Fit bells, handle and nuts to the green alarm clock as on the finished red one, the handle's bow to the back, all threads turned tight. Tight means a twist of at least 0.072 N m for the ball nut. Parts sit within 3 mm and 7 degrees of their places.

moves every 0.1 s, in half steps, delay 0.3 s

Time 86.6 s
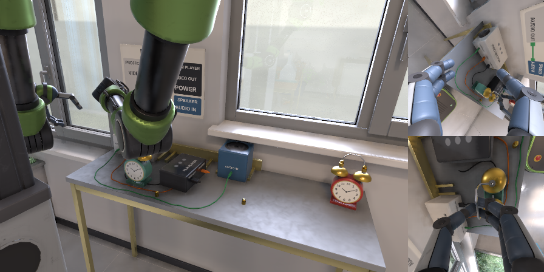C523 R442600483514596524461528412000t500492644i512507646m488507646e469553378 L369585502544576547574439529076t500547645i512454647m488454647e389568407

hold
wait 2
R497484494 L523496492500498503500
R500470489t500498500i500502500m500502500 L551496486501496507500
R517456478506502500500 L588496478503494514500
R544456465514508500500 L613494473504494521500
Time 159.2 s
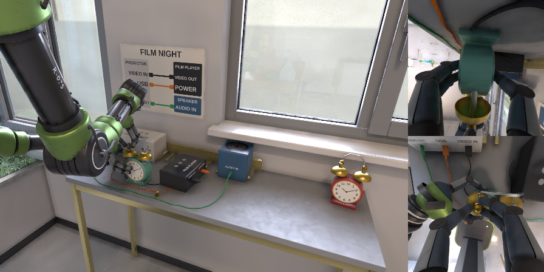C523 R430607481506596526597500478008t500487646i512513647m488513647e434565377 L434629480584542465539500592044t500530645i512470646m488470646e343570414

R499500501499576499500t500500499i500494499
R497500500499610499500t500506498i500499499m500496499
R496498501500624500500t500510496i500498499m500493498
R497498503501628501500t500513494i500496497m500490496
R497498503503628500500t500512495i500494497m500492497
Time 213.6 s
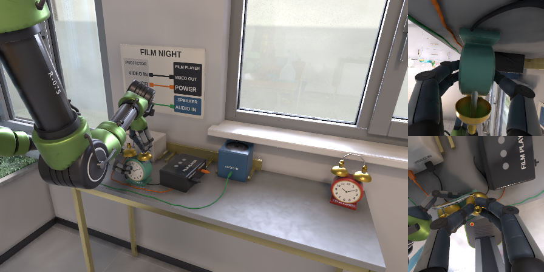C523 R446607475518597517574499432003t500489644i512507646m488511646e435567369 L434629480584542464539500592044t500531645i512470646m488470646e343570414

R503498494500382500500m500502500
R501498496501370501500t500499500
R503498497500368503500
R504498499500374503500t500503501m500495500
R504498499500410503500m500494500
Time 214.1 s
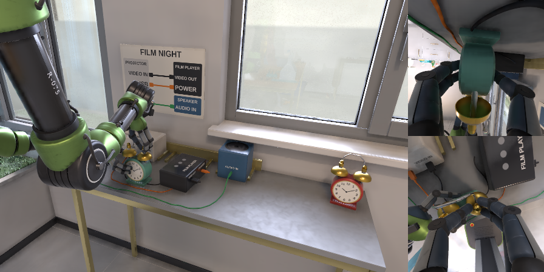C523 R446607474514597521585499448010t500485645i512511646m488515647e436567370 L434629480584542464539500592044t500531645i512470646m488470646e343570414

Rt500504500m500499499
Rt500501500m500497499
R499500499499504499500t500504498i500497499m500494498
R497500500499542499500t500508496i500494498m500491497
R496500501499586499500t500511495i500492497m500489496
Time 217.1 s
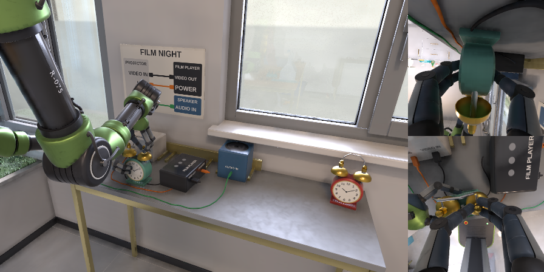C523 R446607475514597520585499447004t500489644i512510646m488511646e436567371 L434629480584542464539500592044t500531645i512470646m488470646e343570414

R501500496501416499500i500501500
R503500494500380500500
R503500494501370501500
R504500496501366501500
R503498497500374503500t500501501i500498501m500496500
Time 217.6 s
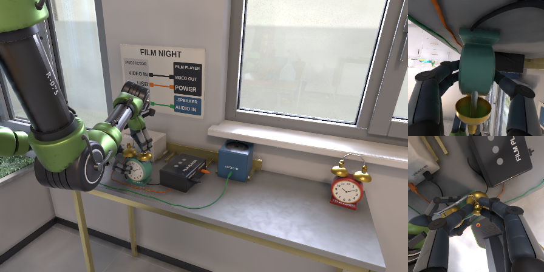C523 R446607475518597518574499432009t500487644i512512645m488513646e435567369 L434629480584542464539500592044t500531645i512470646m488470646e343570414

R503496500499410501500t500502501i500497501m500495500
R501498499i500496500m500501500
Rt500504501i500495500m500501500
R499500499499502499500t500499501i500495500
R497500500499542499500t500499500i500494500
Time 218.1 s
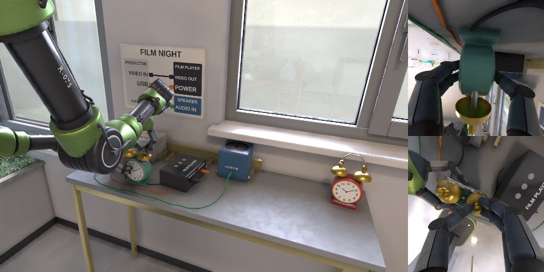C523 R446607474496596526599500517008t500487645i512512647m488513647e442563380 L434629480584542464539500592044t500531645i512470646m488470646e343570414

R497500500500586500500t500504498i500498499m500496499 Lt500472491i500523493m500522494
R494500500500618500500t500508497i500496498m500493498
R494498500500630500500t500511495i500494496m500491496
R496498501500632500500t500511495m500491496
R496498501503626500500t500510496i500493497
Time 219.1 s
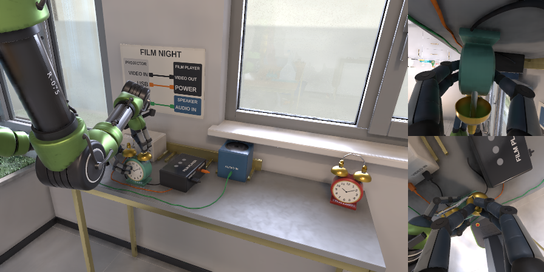C523 R446607475520597515564499423001t500491645i512504645m488513646e435567369 L434629480584542464539500592044t500531645i512470646m488470646e343570414

Rt500507497i500497499m500492497
Rt500502499i500499499m500497499
R499500496500494500500t500499500i500501500m500501500
R499500493500458500500t500498500i500502500m500502500
R500502492499414499500t500497500i500503500m500503500
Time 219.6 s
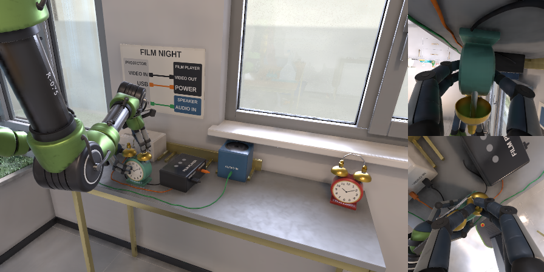C523 R446607475521597515558500419001t500491645i512505646m488513647e434567368 L434629480584542464540500592044t500531645i512470646m488470646e343570414

R502500493500380500500t500497500i500504500m500504500
R503500494499368501500t500497500
R501500496500366503500i500503500m500499500
R503498497500374503500t500503501i500502501m500494500
R501498499500412503500
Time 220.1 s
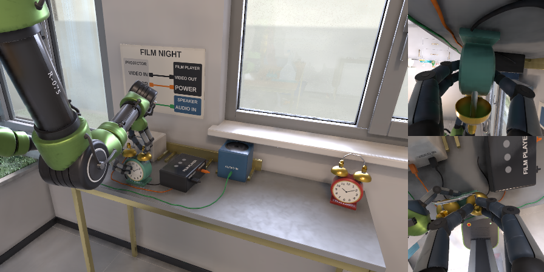C523 R446607474512597523590499456009t500487645i512509646m488517647e436567370 L434629480584542464540500592044t500531645i512470646m488470646e343570415

Rt500505500m500494499
R499498499499486499500t500502499m500498499
R499498499499504499500t500505498i500496499m500495498
R499498501499542499500t500509496i500493497m500492497
R499500501500586500500t500511495i500492497m500490496
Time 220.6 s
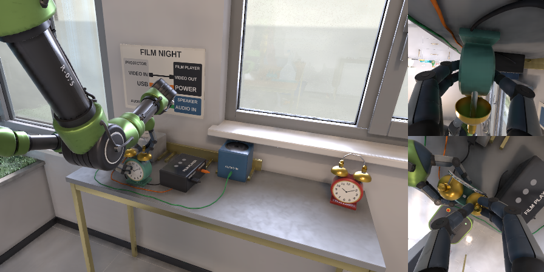C523 R446607474494597525597500523007t500489646i512512647m488514647e442562381 L434629480584542464540500592044t500531645i512470646m488470646e343570414

R496498501500618500500t500507497i500497499m500492497
R496498501501630499500
R496498501501634499500t500507497i500498499
R497498503503626500500t500506498m500494498
R496498501503590500500t500502499i500499499m500498499
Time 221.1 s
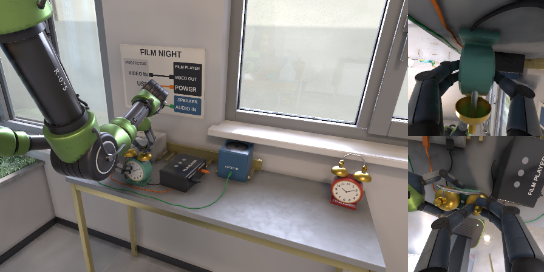C523 R446607474507597524597499475003t500490645i512508646m488512646e439565375 L434629480584542464539500592044t500531645i512470646m488470646e343570414

R497498500503540500500t500499500i500501500m500501500
R499498496503472500500t500498500i500502500m500502500
R502498493501418499500t500497500i500503500m500503500
R502500493500382500500t500497500m500503500
R503498494500370500500i500502500
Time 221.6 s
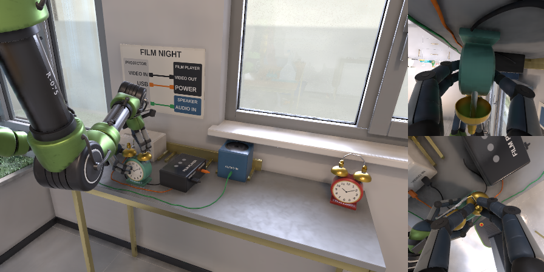C523 R446607475520597515561499420006t500489645i512510646m488514647e434567368 L434629480584542464540500592044t500531645i512470646m488470646e343570415

R503498497500366503500m500499500
R504498499500374503500t500504500i500501500m500495500
R503498500500410503500
R501498499t500505500m500498500
Rt500501499i500499500m500498499
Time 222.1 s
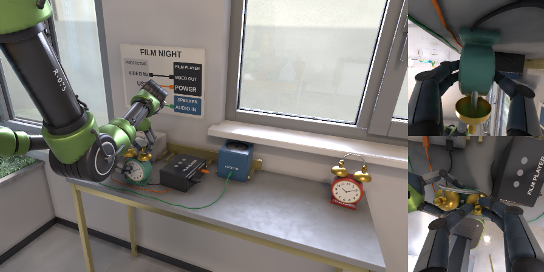C523 R446607474502597526600499494011t500486645i512513646m488516647e439565375 L434629480584542464539500592044t500531645i512470646m488470646e343570415

R499500499499504499500t500505497i500495498m500494497
R499500499499542499500t500509495i500493497m500491496
R497500500499586499500i500493498
R496498501500618500500
R496498501500630500500i500496499m500492497
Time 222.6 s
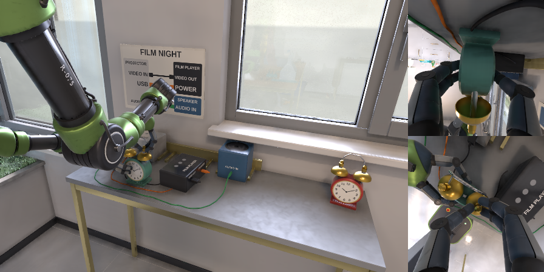C523 R446607474495597525598500521006t500489645i512511645m488513646e442562382 L434629480584542464539500592044t500531645i512470646m488470646e343570414

R496498501503634500500
R497498503503626500500t500506498i500497499m500494498
R496498501503590500500t500502499i500499499m500498499
R497498500503540500500t500499500i500501500m500501500
R499498496501472499500t500498500i500502500m500503500
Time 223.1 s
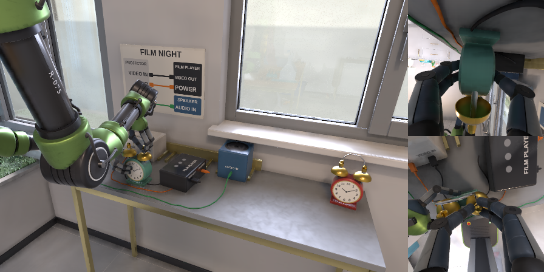C523 R446607474516597519580499440004t500490644i512510645m488512646e436567371 L434629480584542464539500592044t500531645i512470646m488470646e343570414

R500500494500418500500
R503500494500382500500
R504500496501370501500m500499500
R503498497501366501500m500499500
R503498497500374503500t500498501i500501501m500497501
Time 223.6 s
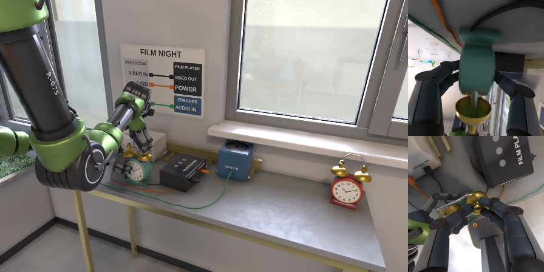C523 R446607474516597519580499439009t500488645i512513646m488515646e435567368 L434629480584542464539500592044t500531645i512470646m488470646e343570415

R501498499499410501500m500496501
R501498499t500499500m500501500
Rt500504499i500497499m500498499
R500498500499504501500t500508497i500494497m500495497
R499500501500544500500t500510496i500492497m500493497
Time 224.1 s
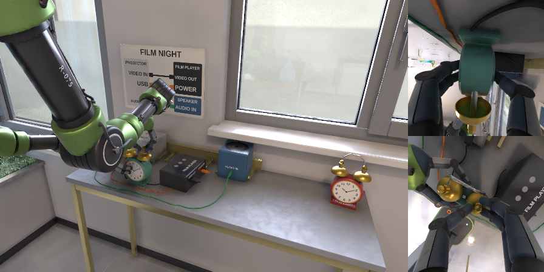C523 R446607474495597526598500521011t500486645i512514647m488513647e441563380 L434629480584542464539500592044t500531645i512470646m488470646e343570414

R496500501500586500500t500506497i500495498
R496500501499618499500t500504499i500497500m500495499
R496498501500630500500t500504499i500498500
R496500501500632500500t500505498i500497499m500494498
R496500501503626500500t500504498m500496498
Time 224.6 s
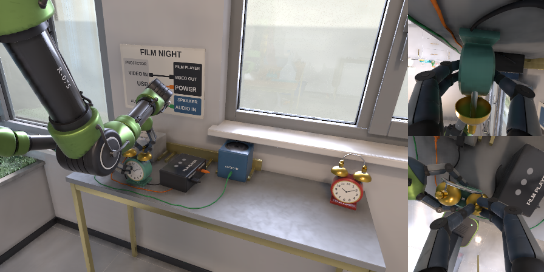C523 R446607474502597525600500494004t500490644i512510645m488512646e441564378 L434629480584542464539500592044t500531645i512470646m488470646e343570414

R496500501503590500500t500502499i500499499m500499499
R497498500503542500500t500499500i500501500m500502500
R499500496501472499500t500498500i500502500m500503500
R500500494501416499500t500498500
R503500494500380500500m500501500
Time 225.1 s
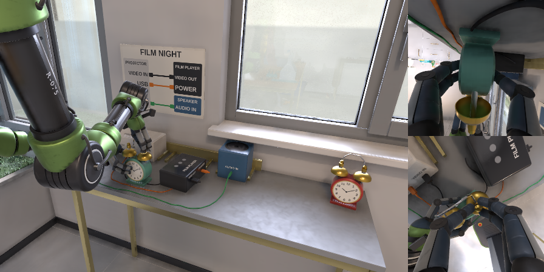C523 R446607475520597515561500421005t500490644i512512646m488512646e434567368 L434629480584542464539500592044t500531645i512470646m488470646e343570414

R504498496501370501500
R504498499501368501500
R504498499500374503500t500501501i500501500m500498500
R503498497499410501500t500502502m500497501
Rt500502501m500501501
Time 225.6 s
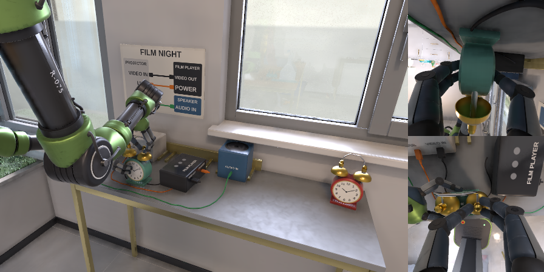C523 R446607474507597525597499474010t500487644i512514646m488514646e438566372 L434629480584542464539500592044t500531645i512470646m488470646e343570415

Rt500504500
R500500500499504499500t500502499i500499500m500498499
R499500501499542499500t500505498i500496499m500494498
R497500503499586499500m500493498
R496500501500618500500t500504498i500498499m500495498
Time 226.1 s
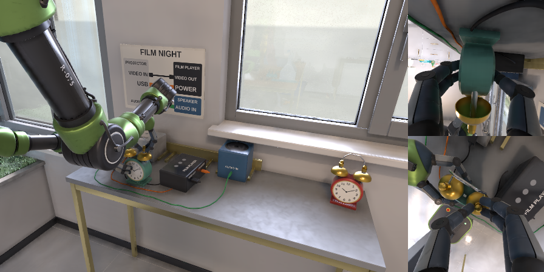C523 R446607474494597525597500523008t500489646i512515646m488515647e442562382 L434629480584542464539500592044t500531645i512470646m488470646e343570414

R496500501500630500500t500504498m500496499
R496498501503632500500t500505498i500498500m500495499
R497498503503626500500t500506497i500497499
R497498503504588499500t500507497i500496499m500495498
R499498501503546500500t500508497i500495498m500495498
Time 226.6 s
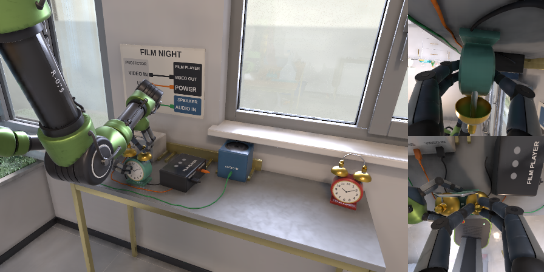C523 R446607474512597521590499456005t500490645i512512646m488512646e438566373 L434629480584542464539500592044t500531645i512470646m488470646e343570414

Rt500509497i500494498m500494498
Rt500507497i500495498m500495498
Rt500505498i500496499m500496499
Rt500504498i500497499m500497499
R500500497t500502500i500499500m500499500
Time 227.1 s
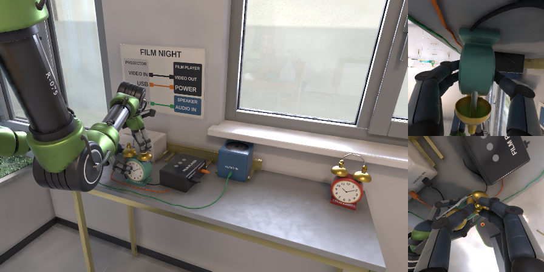C523 R446607475520597515558500419003t500491645i512512646m488510646e434567368 L434629480584542464539500592044t500531645i512470646m488470646e343570414

R501502496500494500500t500499500i500501500m500501500
R503502494499456499500t500498500i500502500m500502500
R503502494499414499500t500497500i500503500m500503500
R504500496500382500500
R504498496501370501500t500500499i500500499m500501500
R504498496500366503500i500498500
R503498497500372503500i500497500m500496500
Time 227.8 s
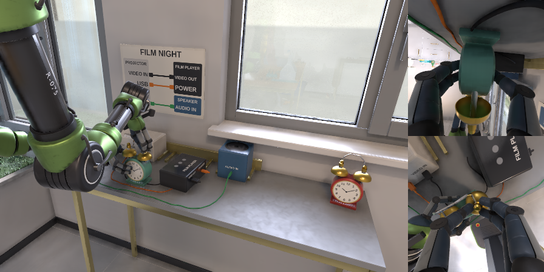C523 R446607474518597518574499433009t500487646i512514646m488512646e435567368 L434629480584542464539500592044t500531645i512470646m488470646e343570414

R501498499500410503500t500499500i500497500
Ri500496500m500496500
R499498499499486501500i500496501m500501500
R499498499497504500500i500499501
R497500500499542499500t500503499i500499499m500496499
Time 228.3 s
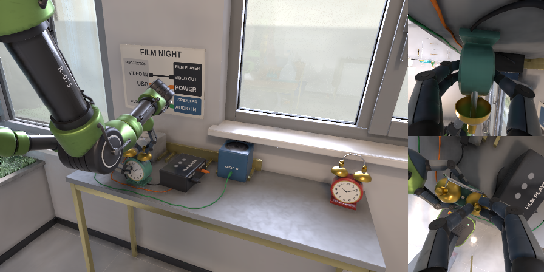C523 R446607474496597526598499517009t500487645i512513646m488512647e442563380 L434629480584542464539500592044t500531645i512470646m488470646e343570414

R496500501499586499500t500507497i500496497m500493497
R494500500500618500500t500508497i500495497m500492497
R496498501501630501500t500507497i500495498m500492497
R496498501503632500500t500507497i500495498
R496498504501626499500t500505498i500496498m500494498
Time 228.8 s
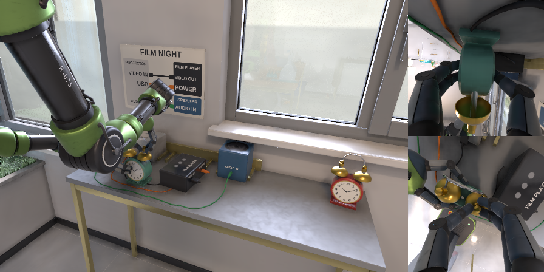C523 R446607474500597525600499503006t500488644i512510646m488511646e441564378 L434629480584542464539500592044t500531645i512470646m488470646e343570414

R497498503504590499500t500502499i500499499m500499499
R497498500504542499500t500499500i500501500m500501500
R500498497503472500500t500498500i500502500m500502500
R501498496500416500500
R503498494500382500500
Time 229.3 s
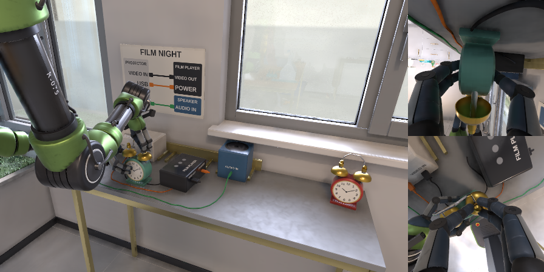C523 R446607475520597515564499423004t500489644i512510646m488510646e434567368 L434629480584542464539500592044t500531645i512470646m488470646e343570414

R504498496501370501500
R504498496501366501500
R504498499500372503500t500501502i500501501m500497501
R501498499499410501500m500496501
Rt500503501m500501500
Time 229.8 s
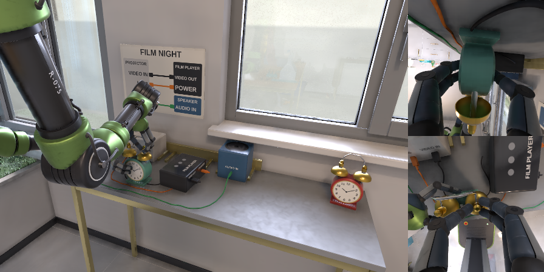C523 R446607474510597524594499465009t500486644i512513646m488512646e437566372 L434629480584542464539500592044t500531645i512470646m488470646e343570414

Rt500505500i500501500
R500500500500504500500t500502499i500499499m500498499
R499500501500542500500t500504498i500496499m500494499
R499500501499586499500t500507496i500493498m500491498 Lt500472490i500522494
R496500501499618499500t500505498i500496499m500494498
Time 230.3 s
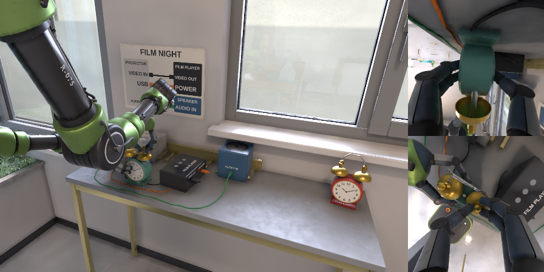C523 R446607474494597525597500523008t500488646i512514647m488512647e442562382 L434629480584542464539500592044t500531645i512470646m488470646e343570414

R496498501500630500500t500505498
R496498501503632500500t500506498m500494498
R496498504503626500500t500505498m500496498
R497498503503588500500t500502500i500499500m500499500
R499498501503540500500t500499500i500501500m500501500
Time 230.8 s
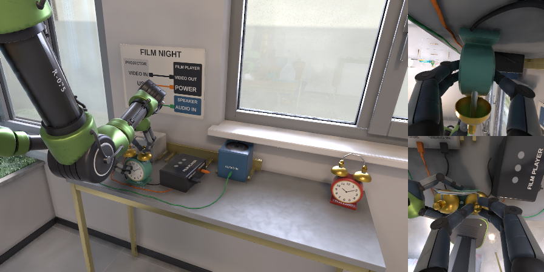C523 R446607474510597522594499465005t500489645i512511646m488510647e438566373 L434629480584542465539500592044t500531645i512470646m488470646e343570414

R500498497501470499500t500498500i500502500m500502500
R503500494501416499500t500496500i500503500m500503500
R503500494500382500500
R504500496501370501500
R503498497500366503500i500499500m500502500
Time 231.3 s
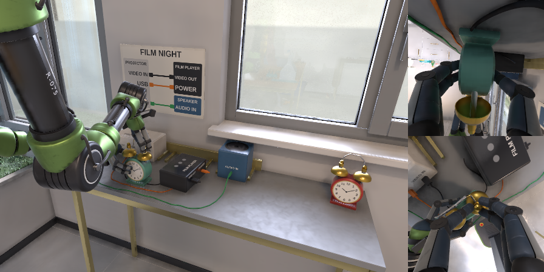C523 R446607475520597516563500423007t500488646i512513646m488511647e434567368 L434629480584542464539500592044t500531645i512470646m488470646e343570415

R503498497500372503500t500505500i500496500m500495500
R503498497499410501500i500495500m500494500
R500498497499452501500t500505500i500495500m500499500
Rt500501500i500495500m500500499
R499498499499504501500t500504498i500498499m500495498
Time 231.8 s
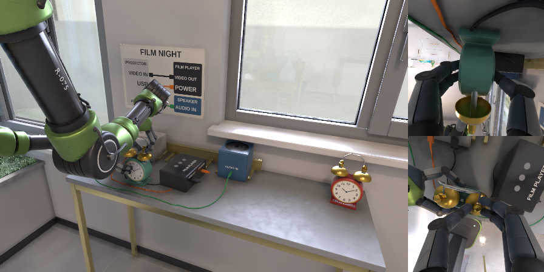C523 R446607474500597526600499503011t500485646i512514647m488513647e440564378 L434629480584542464539500592044t500530645i512470646m488470646e343570414

R497500500500544500500t500507497i500496498m500491497
R497500500500586500500t500509496i500496497m500490496
R494500500499618499500i500495498m500491497
R496498501500630500500i500496498
R496498501501632499500t500509496i500495498m500492497
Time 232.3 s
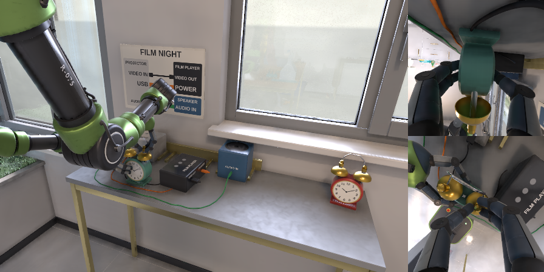C523 R446607474496597525599500517005t500489646i512510647m488511647e442563381 L434629480584542464539500592044t500530645i512470646m488470646e343570414

R497498503503626500500m500492497
R496498501504588499500t500506498i500497499m500495498
R497498500503540500500t500499499i500502500m500501499
R499498496501472499500t500495500i500505500m500505500
R502498493500418500500t500495500i500505500m500505500
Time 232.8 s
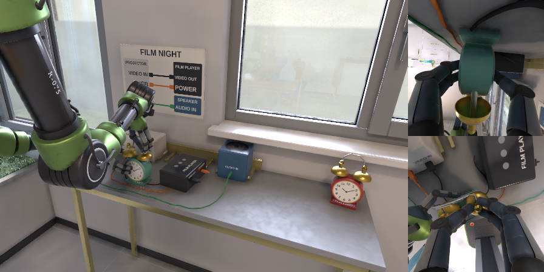C523 R446607475518597517574499432003t500489645i512509646m488510647e435567369 L434629480584542464539500592044t500530645i512470646m488470646e343570414

R504500493500382500500t500496500i500504500
R504498496501368501500t500498500
R504500499501366501500i500501500
R504498499500372503500t500503500i500496500m500496500
R503498497499410501500t500504500i500495500m500495500
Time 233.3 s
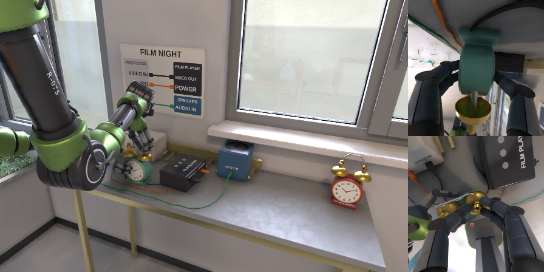C523 R446607474514597521585499447013t500484645i512515646m488515647e436567370 L434629480584542464539500592044t500530645i512470646m488470646e343570415

Rt500504500i500495500m500495500
Rt500504501i500495500m500499500
R499498499499504501500t500504500i500495500
R497500500500542500500t500501500i500499500m500497499
R496500501500584500500t500504498i500496498m500493498
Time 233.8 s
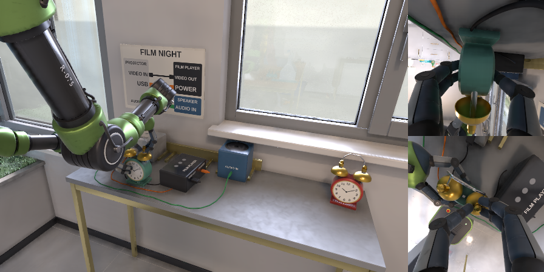C523 R446607474495597525598500522008t500487645i512512647m488512647e442562381 L434629480584542464539500592044t500530645i512470646m488470646e343570414

R496500501499618499500t500508496i500494497m500490497
R496500501500630500500t500510495i500493497m500490496
R496498501501634499500
R497498503503626500500t500510496i500492497m500490496
R497498503504588499500
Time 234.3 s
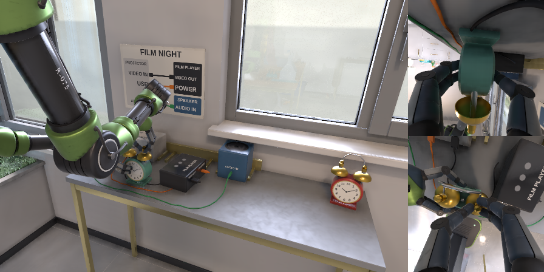C523 R446607474505597524599499484004t500489645i512509647m488511647e439565375 L434629480584542464539500592044t500530645i512470646m488470646e343570414

R497498500504546499500
hold
R499498499
R499498499500500500500
Rt500507497i500494498m500493498
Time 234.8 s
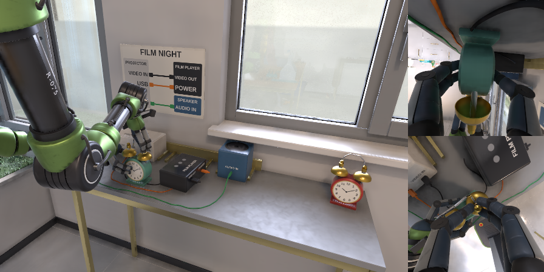C523 R446607475521597515560499420003t500490645i512509647m488510647e434567368 L434629480584542464539500592044t500530645i512470646m488470646e343570415

Rt500503499i500498499m500498499
R499498499500494500500t500499500i500501500m500501500
R500500497500458500500t500498500i500502500m500502500
R503500494500414500500t500497500i500503500m500503500
R503500494500382500500t500497500
R504498496501368501500t500497500i500502500
R503498497500366503500
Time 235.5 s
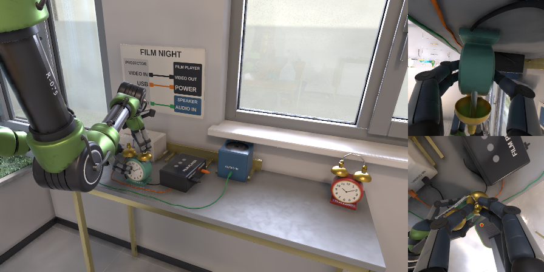C523 R446607475520597516563499422007t500488645i512511647m488512647e434567368 L434629480584542464539500592044t500530645i512470646m488470646e343570414

R504498499500374503500t500504500i500494499m500495499
R503498497499412501500m500494499
R501498499499454501500t500505500i500494500m500497500
Rt500501500i500499500m500499500
R499498499497502500500t500504498i500496498m500496498
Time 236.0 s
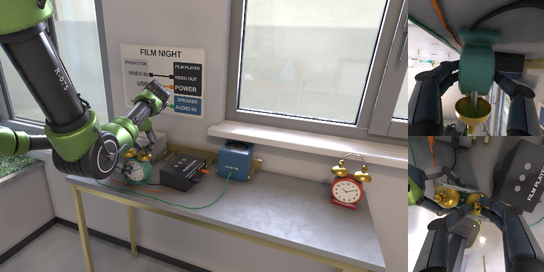C523 R446607474500597526600499503011t500485645i512513647m488514647e440564378 L434629480584542464539500592044t500530645i512470646m488470646e343570415

R499500499499542499500t500507497i500494497m500493497
R497500500499586499500t500508496i500493497m500492497
R494498500501618499500t500506498i500495498m500494498
R494498500501630499500t500507497i500495498m500493498
R496498501503634500500t500508496i500494497m500492497
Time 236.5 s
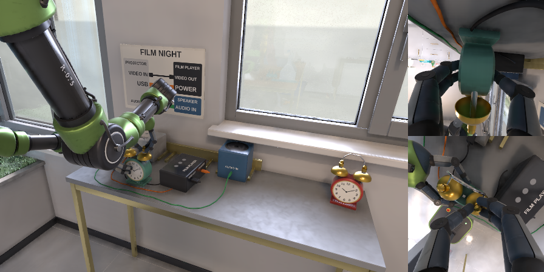C523 R446607474496597525598500518004t500489645i512509647m488511647e442562381 L434629480584542464539500592044t500530645i512470646m488470646e343570414

R497498503503626500500t500506498i500495498m500494498
R496498501503590500500t500502499i500498499m500498499
R497498500503540500500t500499500i500501500m500501500
R497498497503472500500t500498500i500502500m500503500
R500498494500418500500t500497500i500503500m500504500
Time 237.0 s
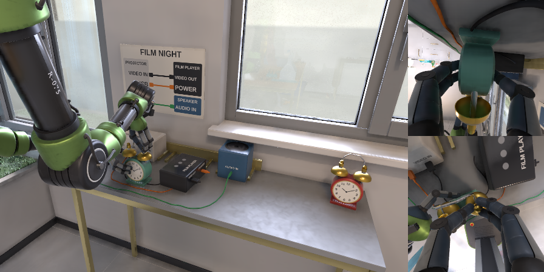C523 R446607475518597517574499432003t500489645i512508646m488510646e435567369 L434629480584542464539500592044t500530645i512470646m488470646e343570414

R502498493500382500500t500497500
R504498496501370501500i500501499m500502500
R504500499501366501500
R504498499500374503500t500503501i500499500m500495500
R503498497499412501500t500504500i500501500
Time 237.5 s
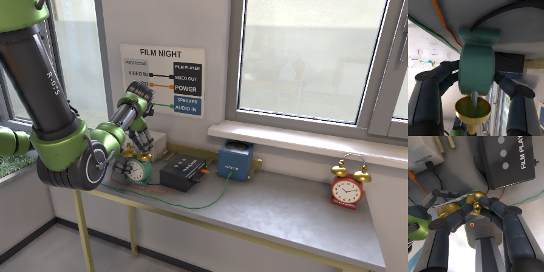C523 R446607474514597521585499447011t500486645i512513647m488515647e436567370 L434629480584542464539500592044t500530645i512470646m488470646e343570415

R501498499499454501500t500505500m500498500 L499508496
Rt500505500m500500499
R500498500497504500500t500502499i500498499m500496498
R500500500499544499500t500505497i500494498m500492497
R497500500499586499500t500506496m500491497
